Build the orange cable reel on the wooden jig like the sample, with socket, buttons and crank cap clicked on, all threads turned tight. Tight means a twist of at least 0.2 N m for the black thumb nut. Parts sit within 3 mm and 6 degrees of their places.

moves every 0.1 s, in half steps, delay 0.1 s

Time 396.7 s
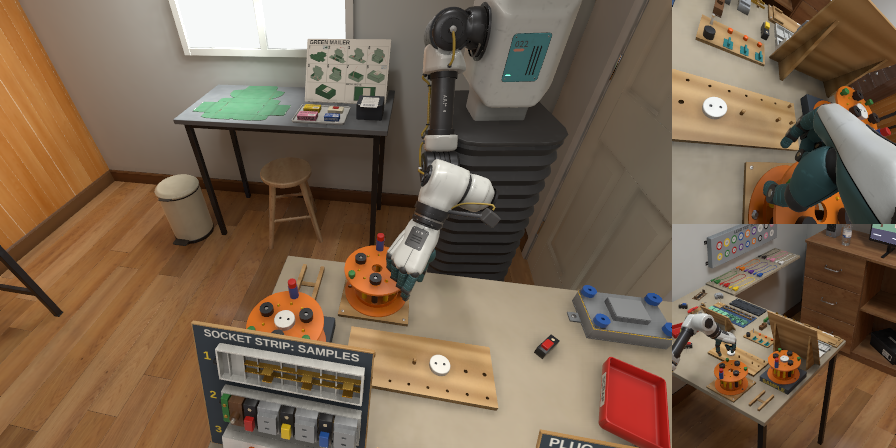C541 R536646358500600501437501422032t515514625i515578626m506543573r490540566l479540559e569626449

R531556411497510500500
R529554415497510500500i500501500
R526546428498508501500
R520534447498506501500
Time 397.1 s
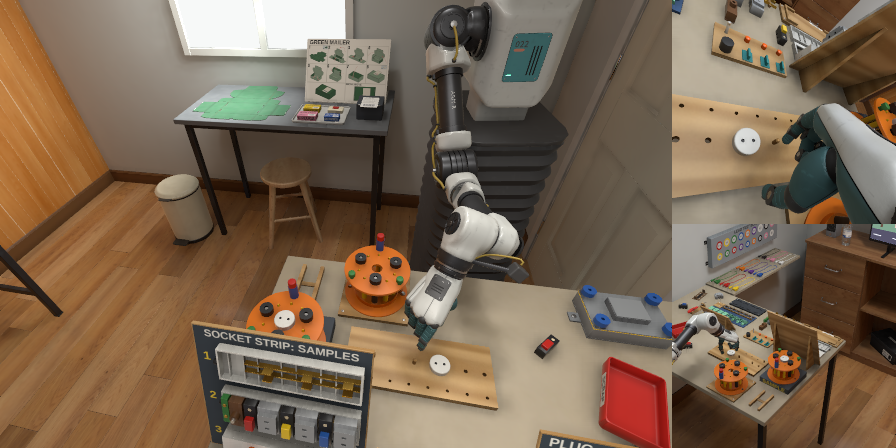C541 R543657340500600501432501427036t515512625i515582625m506543574r490540566l479539560e574618436

R513522465496506501500
R509516476
R507510482
R504504492500500500500
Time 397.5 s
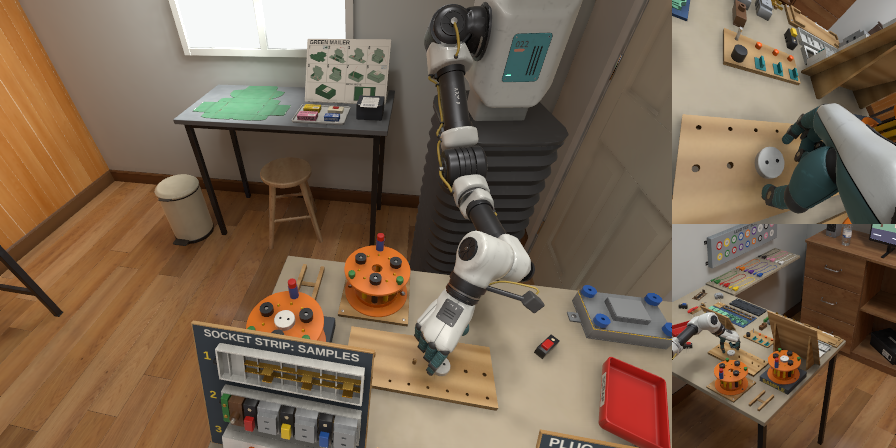C541 R545662333500600500430500428036t515512625i515582625m506543574r490540566l479539560e574614431

R502498499
hold
hold
R500496503
hold
